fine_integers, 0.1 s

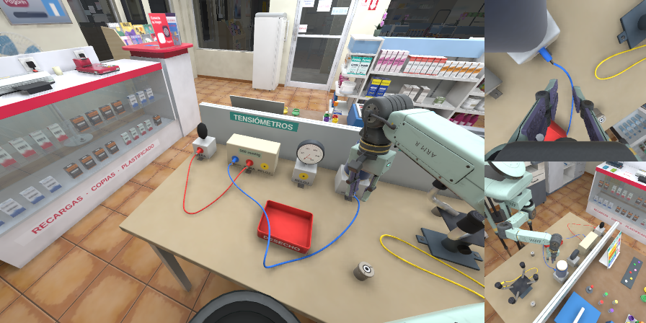R 593 -338 108, -14 -11 -98, -81 -55 18, 26. Base. Camera 241 3 516, 76 3 -64, 3 -100 0
59294,-33830,10845,26284,-13913,-1050,2644,0,0,0

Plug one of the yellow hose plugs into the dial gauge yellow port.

58178,-33368,11945,25549,-17664,-285,2645,17,-8,1
